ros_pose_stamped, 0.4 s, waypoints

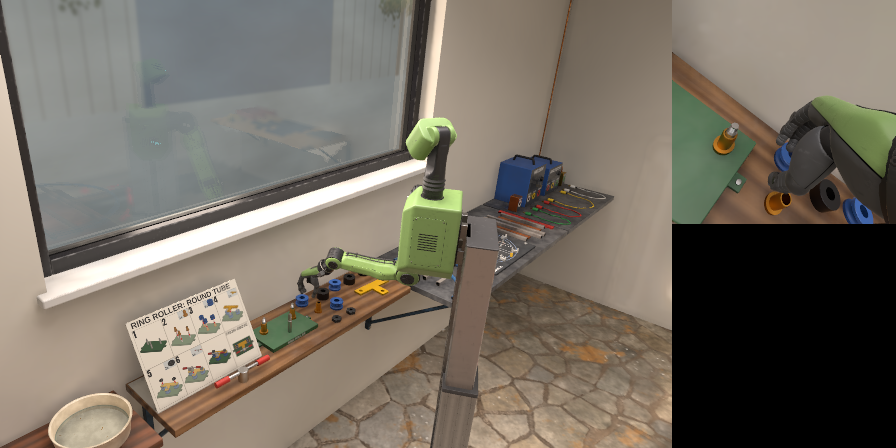R 504 -302 111, 5 -1 -100, 92 -39 5, 36, tips 15 21 124, 24 72 125, 6 72 125, -10 40 66. Base. Camera 9 1526 1243, 19 -90 -40, -97 -23 5
pose: {position: {x: 0.5043, y: -0.3021, z: 0.1105}, orientation: {x: 0.833, y: 0.552, z: 0.016, w: 0.019}}
gripper: {position: 0.0361}
thumb: {thumb_x: 0.0149, thumb_y: 0.0213, thumb_z: 0.1240}
index: {index_x: 0.0241, index_y: 0.0725, index_z: 0.1250}
middle: {middle_x: 0.0062, middle_y: 0.0724, middle_z: 0.1249}
ring: {ring_x: -0.0099, ring_y: 0.0405, ring_z: 0.0658}
base: {forward: 0.0000, left: 0.0000, turn_left: 0.000}

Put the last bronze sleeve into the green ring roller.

pose: {position: {x: 0.4693, y: -0.3461, z: 0.0856}, orientation: {x: 0.871, y: 0.490, z: 0.001, w: 0.004}}
gripper: {position: 0.0359}
thumb: {thumb_x: 0.0150, thumb_y: 0.0211, thumb_z: 0.1240}
middle: {middle_x: 0.0062, middle_y: 0.0725, middle_z: 0.1249}
ring: {ring_x: -0.0098, ring_y: 0.0404, ring_z: 0.0659}
